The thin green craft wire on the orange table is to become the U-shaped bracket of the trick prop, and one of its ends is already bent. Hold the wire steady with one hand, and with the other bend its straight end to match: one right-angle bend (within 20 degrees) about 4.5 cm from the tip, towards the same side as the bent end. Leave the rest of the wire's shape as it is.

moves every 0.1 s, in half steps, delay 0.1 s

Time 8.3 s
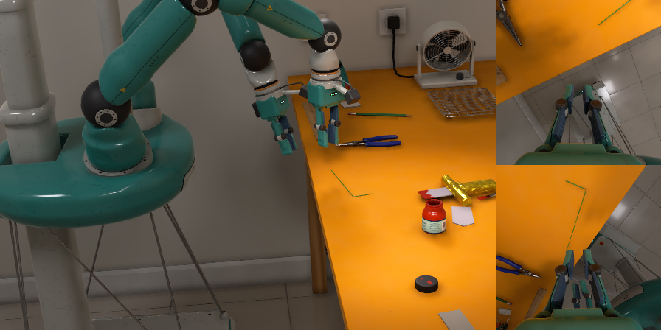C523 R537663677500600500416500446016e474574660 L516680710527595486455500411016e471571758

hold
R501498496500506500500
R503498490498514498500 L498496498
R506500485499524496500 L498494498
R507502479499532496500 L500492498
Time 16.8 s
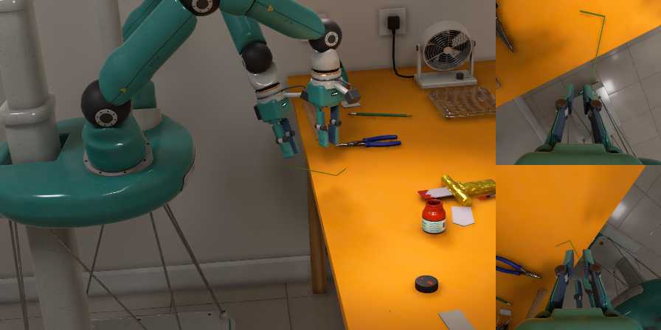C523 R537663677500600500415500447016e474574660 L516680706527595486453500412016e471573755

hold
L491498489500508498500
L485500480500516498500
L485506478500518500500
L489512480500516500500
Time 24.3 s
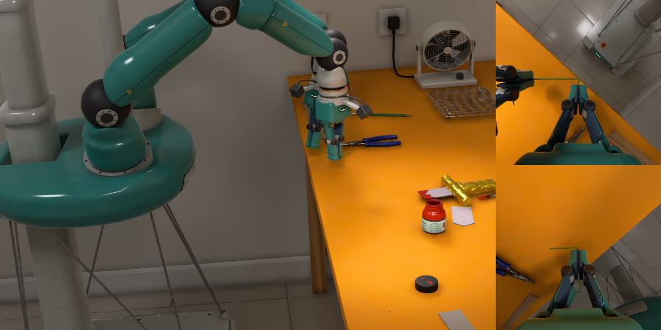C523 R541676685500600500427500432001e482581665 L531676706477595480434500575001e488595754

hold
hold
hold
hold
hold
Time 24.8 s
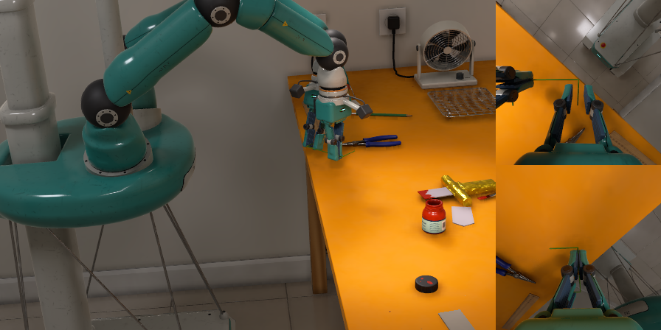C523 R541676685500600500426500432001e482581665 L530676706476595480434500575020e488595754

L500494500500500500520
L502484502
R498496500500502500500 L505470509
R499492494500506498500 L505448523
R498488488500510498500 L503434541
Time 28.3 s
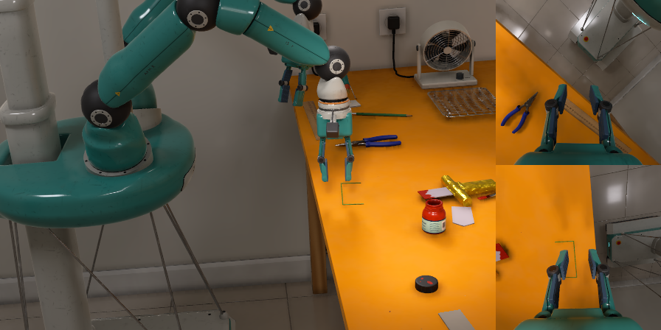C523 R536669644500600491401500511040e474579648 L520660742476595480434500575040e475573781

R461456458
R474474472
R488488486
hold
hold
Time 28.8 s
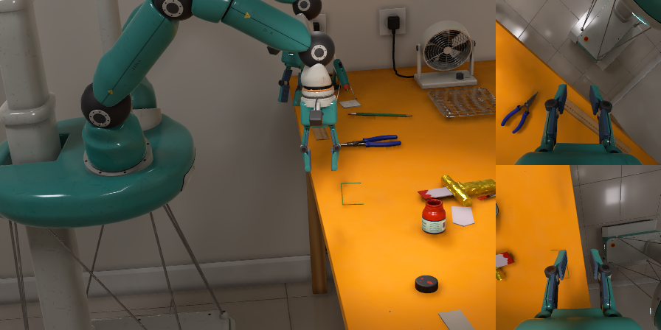C523 R529661636499600492401500511040e464572644 L520660742476595480434500575040e475573781

hold
hold
hold
hold
hold
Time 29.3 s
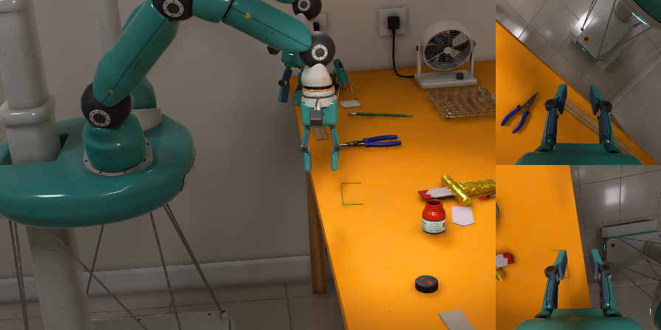C523 R529661636499600492401500511040e465572644 L520660742476595480434500575040e475573781

hold
hold
hold
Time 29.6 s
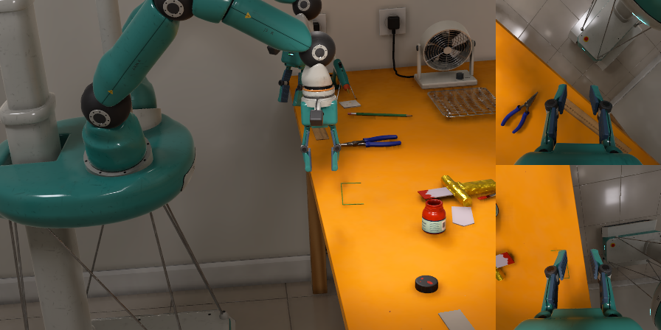C523 R529661636499600492401500511040e465572644 L520660742476595480434500575040e475573781

hold
R498496500
hold
hold
R498498500
done
